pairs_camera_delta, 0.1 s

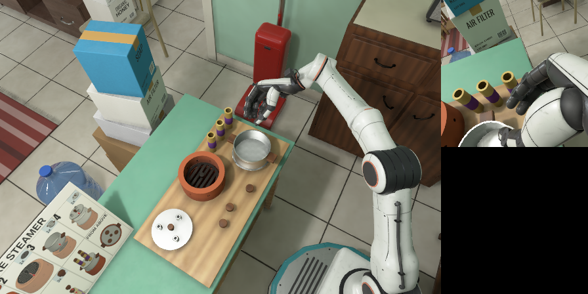R 123 -113 1139, -46 83 33, -52 -54 66, 34, tips 21 39 176, 30 94 178, 6 94 178, -17 95 173, -39 98 155. Camera 1090, -5 -50 -87

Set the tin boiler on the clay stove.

position x=+8 y=+3 z=+6 rotation rx=+0.7 ry=+1.5 rz=+2.0 grip=+1 thumb thumb_x=+0 thumb_y=-1 thumb_z=+0 index index_x=+0 index_y=-1 index_z=+0 middle middle_x=+0 middle_y=+0 middle_z=+0 little little_x=+0 little_y=+0 little_z=+0
